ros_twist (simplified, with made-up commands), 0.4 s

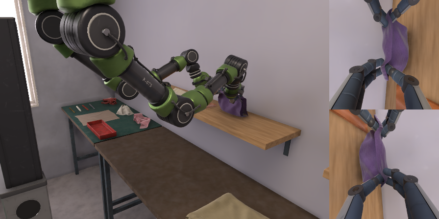R 818 -61 1265, 78 40 -48, 53 0 85, 0, tips 0 -6 145, 12 6 147, -12 8 146. L 817 56 1265, 78 -39 -49, -53 0 -85, 0, tips 0 5 146, 12 -8 148, -12 -7 148. Base. Camera -127 -848 1607, 52 78 -33, 83 -56 0

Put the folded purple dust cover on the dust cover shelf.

right_twist: {linear: {x: -0.051, y: 0.001, z: -0.045}, angular: {x: 0.01, y: 0.08, z: 0.01}}
right_gripper: {position: 0.000}
right_thumb: {thumb_x: 0.000, thumb_y: 0.000, thumb_z: 0.000}
right_index: {index_x: 0.000, index_y: 0.000, index_z: 0.000}
right_middle: {middle_x: 0.000, middle_y: 0.000, middle_z: 0.000}
left_twist: {linear: {x: -0.050, y: 0.001, z: -0.044}, angular: {x: -0.01, y: 0.07, z: -0.01}}
left_gripper: {position: 0.000}
left_thumb: {thumb_x: 0.000, thumb_y: 0.000, thumb_z: 0.000}
left_index: {index_x: 0.000, index_y: 0.000, index_z: 0.000}
left_middle: {middle_x: 0.000, middle_y: 0.000, middle_z: 0.000}
cmd_vel: {linear: {x: 0.000, y: 0.000}, angular: {z: 0.000}}
